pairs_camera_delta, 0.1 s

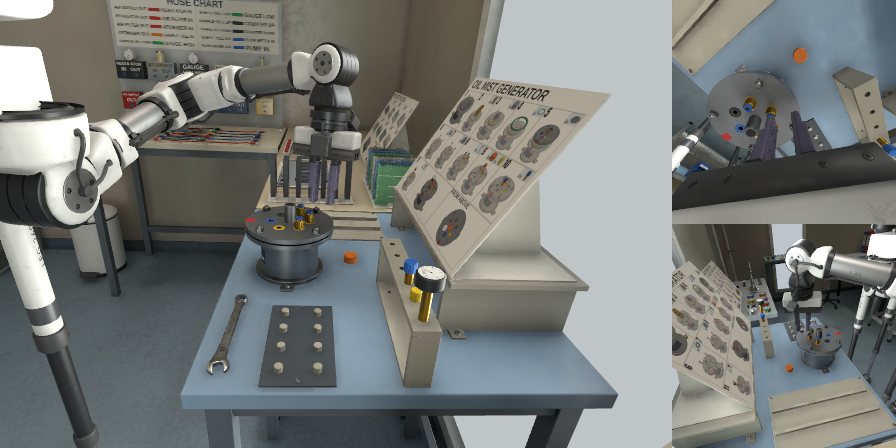R -25 -50 695, -10 95 30, 95 18 -25, 21. Camera 1237, 5 -92 -40

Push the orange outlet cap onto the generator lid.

position x=+37 y=+10 z=+37 rotation rx=-5.4 ry=+2.9 rz=+3.4 grip=+17
